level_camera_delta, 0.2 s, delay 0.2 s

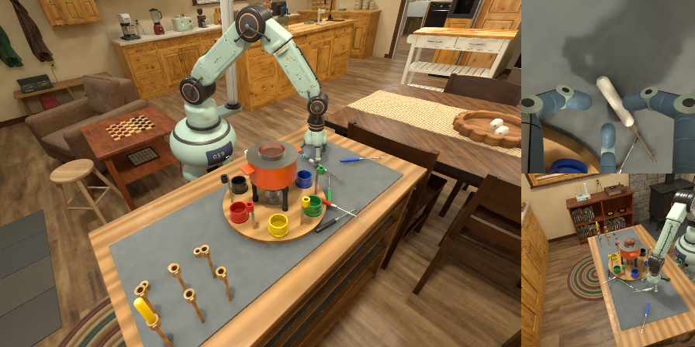R 192 605 866, 0 100 -1, 89 -1 -46, 38, tips 0 -28 132, 23 13 132, -23 13 133. Base. Camera 639, -4 61 79, 100 6 0

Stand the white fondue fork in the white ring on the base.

R500525500500500500501t500500500i501501500m499500499 B500500500
